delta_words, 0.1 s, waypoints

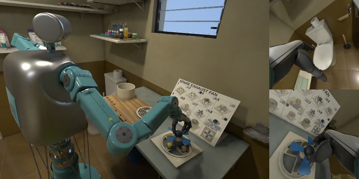R 265 511 584, 0 100 0, 97 0 25, 41, tips 14 18 124, 24 75 125, 6 73 125. L -540 470 1222, 0 100 0, -28 0 -96, 96, tips 15 12 123, 21 -106 124, 4 -106 125. Base. Camera 627, 2 42 91, 100 -4 0

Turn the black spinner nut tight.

R up 8 tipaway 0 open 6t500497500i500502500m500504500 L down 1 tipaway 0 B500500500
